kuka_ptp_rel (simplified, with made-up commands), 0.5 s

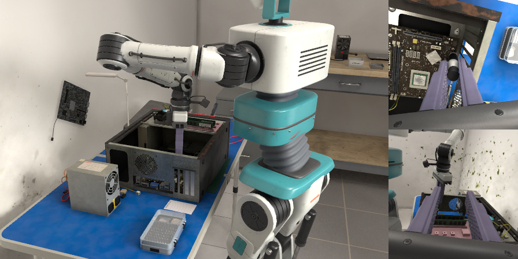R joints 72 57 -94 63 -2 96 -111, 448 -224 353, -23 97 1, 97 23 0, 42. L joints 99 40 -125 130 -101 70 -46, 296 188 153, -5 10 -99, -70 71 11, 17. Torso joints 394. Base. Camera -555 1032 739, 63 -68 -38, -73 -68 1

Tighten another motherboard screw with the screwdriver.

R: PTP_REL {A1 0.19, A2 0.18, A3 0.05, A4 0.27, A5 0.01, A6 -0.08, A7 0.21}
L: PTP_REL {A1 -1.24, A2 0.65, A3 2.71, A4 0.32, A5 0.35, A6 2.50, A7 39.43}
L: GRIP(0.2)
SET_torso({t1 -1.8})
